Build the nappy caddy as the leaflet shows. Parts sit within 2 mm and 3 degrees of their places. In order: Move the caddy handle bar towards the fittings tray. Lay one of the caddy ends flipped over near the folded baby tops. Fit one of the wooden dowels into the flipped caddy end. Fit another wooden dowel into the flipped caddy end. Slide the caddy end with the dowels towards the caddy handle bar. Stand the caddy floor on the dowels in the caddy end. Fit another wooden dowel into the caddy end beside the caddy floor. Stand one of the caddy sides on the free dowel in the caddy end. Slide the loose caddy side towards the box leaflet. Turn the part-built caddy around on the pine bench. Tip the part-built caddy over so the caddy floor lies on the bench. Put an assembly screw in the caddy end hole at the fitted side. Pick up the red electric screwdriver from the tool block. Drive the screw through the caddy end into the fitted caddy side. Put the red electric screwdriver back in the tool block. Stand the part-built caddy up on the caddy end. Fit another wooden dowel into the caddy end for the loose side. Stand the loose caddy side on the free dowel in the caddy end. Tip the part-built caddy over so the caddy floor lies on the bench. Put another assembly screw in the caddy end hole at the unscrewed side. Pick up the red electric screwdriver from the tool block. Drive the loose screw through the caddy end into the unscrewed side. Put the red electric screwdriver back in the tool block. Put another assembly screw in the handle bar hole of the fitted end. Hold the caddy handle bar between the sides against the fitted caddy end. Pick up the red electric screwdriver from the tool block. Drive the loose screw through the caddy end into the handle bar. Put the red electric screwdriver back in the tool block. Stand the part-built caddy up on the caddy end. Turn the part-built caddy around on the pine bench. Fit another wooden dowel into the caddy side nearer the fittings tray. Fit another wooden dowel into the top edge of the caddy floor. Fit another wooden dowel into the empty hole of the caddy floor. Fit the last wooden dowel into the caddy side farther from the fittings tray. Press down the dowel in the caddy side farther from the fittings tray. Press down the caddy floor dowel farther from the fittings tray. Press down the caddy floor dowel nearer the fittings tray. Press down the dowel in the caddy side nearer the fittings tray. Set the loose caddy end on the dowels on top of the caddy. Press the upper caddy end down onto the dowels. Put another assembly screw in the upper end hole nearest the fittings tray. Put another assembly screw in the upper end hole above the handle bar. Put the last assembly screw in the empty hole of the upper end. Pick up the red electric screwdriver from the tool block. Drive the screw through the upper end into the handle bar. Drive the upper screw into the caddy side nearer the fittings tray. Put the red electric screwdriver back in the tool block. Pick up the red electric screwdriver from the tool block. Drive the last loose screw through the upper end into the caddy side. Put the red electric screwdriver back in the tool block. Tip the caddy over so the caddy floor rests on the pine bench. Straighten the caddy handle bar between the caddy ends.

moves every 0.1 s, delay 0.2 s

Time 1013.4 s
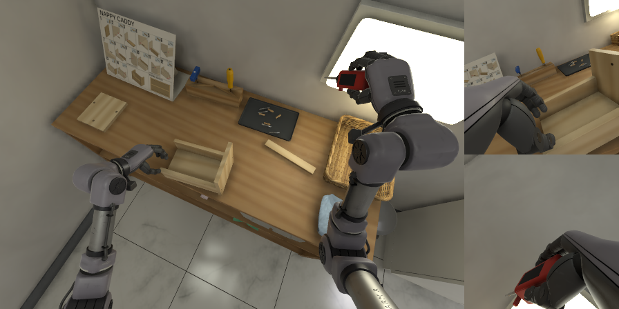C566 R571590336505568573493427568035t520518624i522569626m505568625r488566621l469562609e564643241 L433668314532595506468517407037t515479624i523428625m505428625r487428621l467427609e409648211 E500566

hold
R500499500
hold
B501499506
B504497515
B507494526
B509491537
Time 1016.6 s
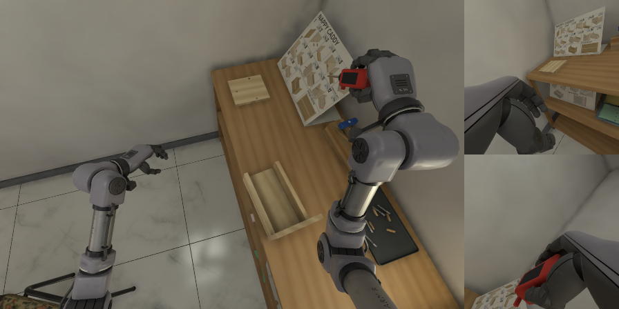C566 R571590336506568573493427568035t519518624i522569626m505568625r488566621l469562609e564643241 L433668314532595506468517407037t515479624i523428625m505428625r487428621l467427609e409648211 E500566

R522494503492514506500 L498475507507497502500
R532495506488521509500 L496461511510495503500
R537501506485524510500 L495454513512494504500
R539508506484526510500 L495450514513493504500
R540514506484526510500 L495451514513493504500
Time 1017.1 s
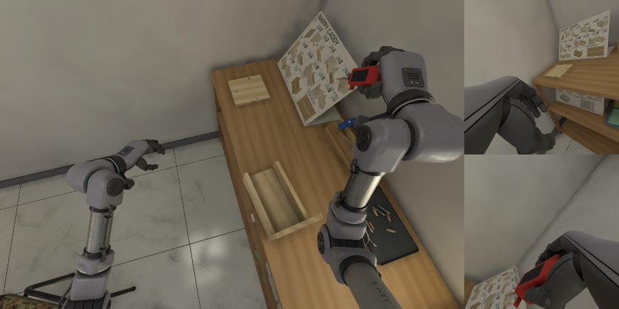C566 R580590337513577562514436576035t519518624i522569626m505568625r488566621l469562609e564637250 L432657317529594517472526407037t515479624i523428625m505428625r487428621l467427609e408648212 E500566

R540522506484527511500 L495450514513493504500
R540528506484527511500 L495451514513493504500
R541535506484527510500 L495450515514493504500
R540540507484525510500 L495451515514493504500
R538543506486524509500 L495452514513493505500
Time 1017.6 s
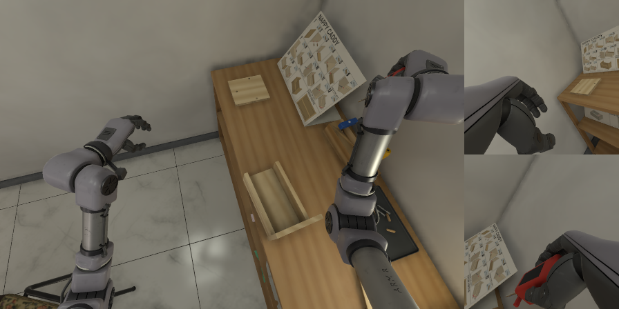C566 R601601338517594531559465573035t519518624i522569626m505568625r487566621l469562609e570629259 L429631326518589542481545413037t515479624i523428625m505428625r487428621l467427609e411648220 E500566

R536545505487522508500 L495452514513493505500
R532545505488520507500 L495453514513493504500
R530546504488518507500 L495453514513493504500
R524544503491515506500 L495458512511494504500
R518542502494511505500 L496465510510495503500
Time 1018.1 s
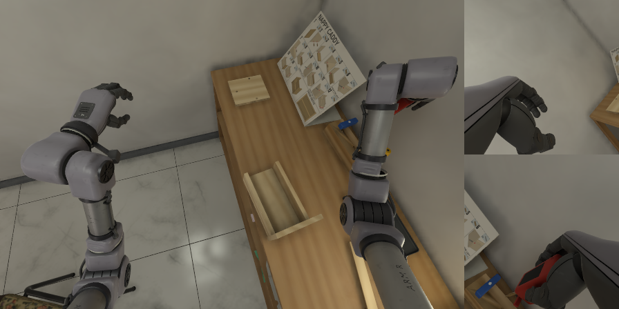C566 R618624340508600503587492549035t519518624i522569626m505568626r487566621l469562609e576624262 L426606334506577563487563424037t515479624i523428625m505428625r487428621l467427609e421646235 E500566

R509536501496506502500 L497473508508496502500
R504529500498503501500 L498480506506497502500
R501515501 L499489504503498501500
hold
R500499500
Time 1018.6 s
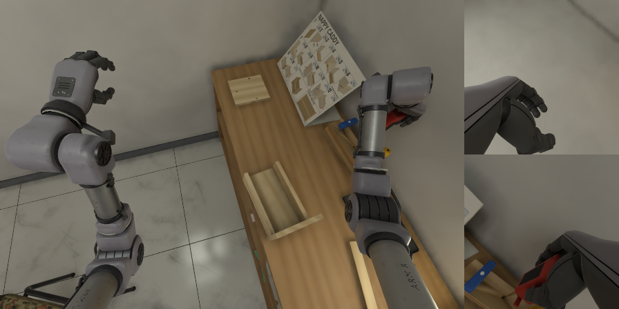C566 R624643340501600494593501537035t519518624i522569626m505568626r487566621l469562609e577624261 L424591338498568574489573433037t515479624i523428625m505428625r487428621l467427609e426643243 E500566

Rt503549479r501491496
R500499500
hold
L501500500
R502498500
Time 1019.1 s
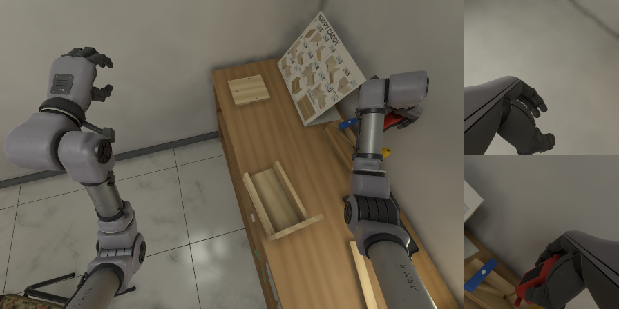C566 R624644340501600494593501537035t519518624i522569626m505568625r487566620l469562609e577624261 L424590339497567574490573433037t515479624i523428625m505428625r487428621l467427609e427643243 E500566

hold
hold
hold
hold
R500502501
R499504501500501499500
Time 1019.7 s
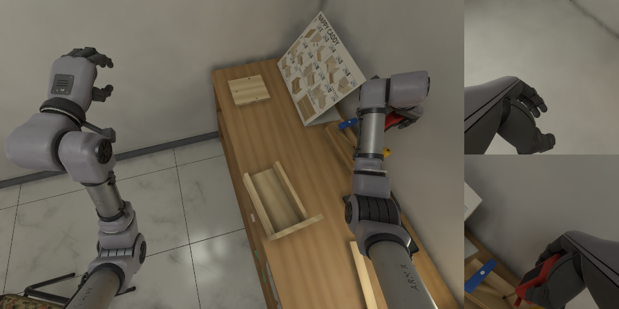C566 R625643340501600494593501537035t519518624i522569626m505568625r487566620l469562609e577624261 L424590338497567574490573433037t515479624i523428625m505428625r487428621l467427609e427643243 E500566

R499505500500502499500
R499505500
R500505501500502500500
R500504501
R500502501
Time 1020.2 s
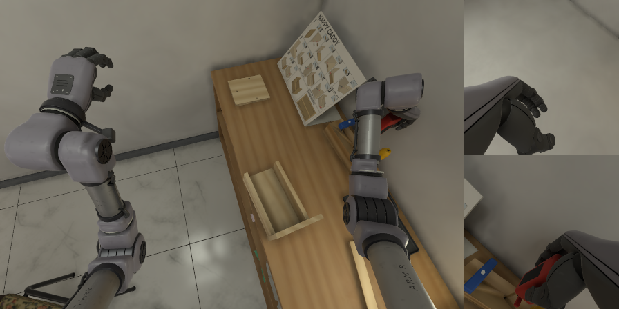C566 R624646340502600494594500534035t519518624i522569626m505568625r487566620l469562609e576625261 L424590338497567574490573433037t515479624i523428625m505428625r487428621l467427609e427643243 E500566

R500503500t504549479m500484493r501492497
R500504500
R500505500
R500504501
R500504501
